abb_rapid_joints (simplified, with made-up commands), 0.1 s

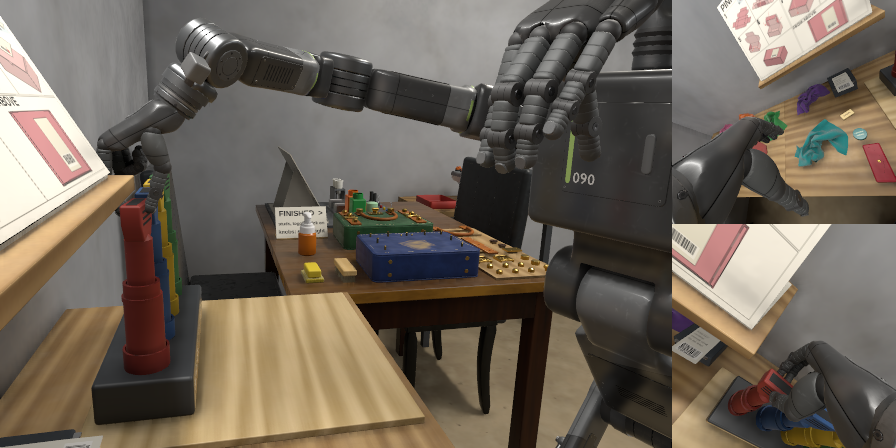R joints 104 33 -100 60 73 -67 50, 680 -293 303, 1 0 -100, 94 -33 1, 19, tips 18 28 124, 22 63 126, 5 61 124, -10 43 56, -22 41 51. L joints 98 41 -64 109 71 -102 61, 468 161 405, 0 0 -100, -100 0 0, 96, tips 15 12 123, 21 -106 124, 4 -106 125, -13 -107 122, -28 -104 102. Torso joints 334. Base. Camera 821 406 434, -54 -81 -22, -84 55 2
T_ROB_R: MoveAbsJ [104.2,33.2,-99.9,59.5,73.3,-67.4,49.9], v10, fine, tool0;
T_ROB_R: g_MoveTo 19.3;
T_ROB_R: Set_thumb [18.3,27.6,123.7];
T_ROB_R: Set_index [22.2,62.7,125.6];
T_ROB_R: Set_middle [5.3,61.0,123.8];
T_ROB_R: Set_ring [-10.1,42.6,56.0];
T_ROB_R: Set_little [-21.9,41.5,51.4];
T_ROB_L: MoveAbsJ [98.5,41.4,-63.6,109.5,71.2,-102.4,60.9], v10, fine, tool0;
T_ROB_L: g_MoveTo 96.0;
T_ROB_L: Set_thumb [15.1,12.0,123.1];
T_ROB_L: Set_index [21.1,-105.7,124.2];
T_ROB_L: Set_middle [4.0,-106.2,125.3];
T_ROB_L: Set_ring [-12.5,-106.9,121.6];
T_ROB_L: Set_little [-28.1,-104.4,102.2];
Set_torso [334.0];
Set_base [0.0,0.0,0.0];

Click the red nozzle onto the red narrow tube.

T_ROB_R: MoveAbsJ [103.5,33.9,-99.0,59.5,74.7,-66.0,44.5], v40, fine, tool0;
T_ROB_R: g_MoveTo 4.4;
T_ROB_R: Set_thumb [19.3,64.6,107.7];
T_ROB_R: Set_index [20.6,41.1,117.5];
T_ROB_R: Set_middle [5.5,46.1,116.4];
T_ROB_R: Set_ring [-10.6,42.2,56.4];
T_ROB_R: Set_little [-21.2,40.7,52.1];
T_ROB_L: MoveAbsJ [98.5,41.4,-63.5,109.5,71.2,-102.4,61.0], v10, fine, tool0;
Set_base [-0.1,0.0,0.0];
